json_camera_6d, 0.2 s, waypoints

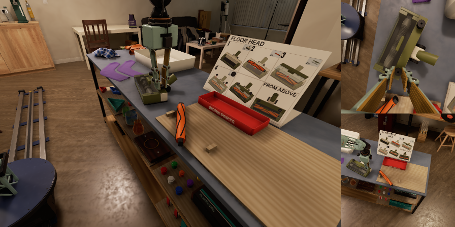R -45 -142 759, -2 82 57, 80 -33 50, 25. Base. Camera 391, 1 -83 -56
{"arm": {"position": [-0.045, -0.142, 0.759], "rotation": [-0.600, -0.462, 0.654, 0.800, -0.327, 0.503], "gripper": 0.025}, "base": [0.000, 0.000, 0.000]}

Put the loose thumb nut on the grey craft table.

{"arm": {"position": [-0.045, -0.141, 0.759], "rotation": [-0.965, -0.157, 0.208, 0.260, -0.535, 0.804], "gripper": 0.016}, "base": [0.000, 0.001, 0.000]}
